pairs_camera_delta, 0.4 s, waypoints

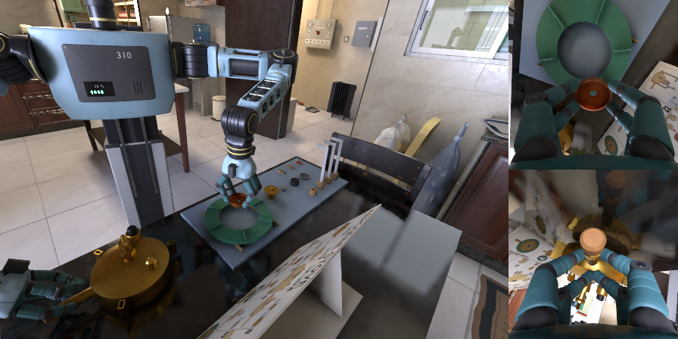R -375 256 479, 66 39 65, -67 -8 73, 14, tips 18 -16 130, 19 14 130, -19 5 131, -19 -5 131. L -43 77 644, -5 86 51, 92 24 -31, 38, tips 18 27 131, 19 -27 131, -19 -27 130, -19 28 130. Base. Camera 1302, 5 -86 -51

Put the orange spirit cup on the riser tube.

R: position x=+0 y=+0 z=+0 rotation rx=+0.1 ry=+0.0 rz=+0.0 grip=-14 thumb thumb_x=+1 thumb_y=+12 thumb_z=-5 index index_x=+1 index_y=-21 index_z=-10 middle middle_x=+0 middle_y=-21 middle_z=-12 ring ring_x=+0 ring_y=+21 ring_z=-12 | L: position x=-131 y=-2 z=-103 rotation rx=-0.9 ry=+12.7 rz=+8.0 grip=-15 thumb thumb_x=+0 thumb_y=-3 thumb_z=+0 index index_x=+0 index_y=+5 index_z=-1 middle middle_x=+0 middle_y=+5 middle_z=-1 ring ring_x=+0 ring_y=-5 ring_z=-1 | base forward=+0 left=+0 turn_left=+0.0
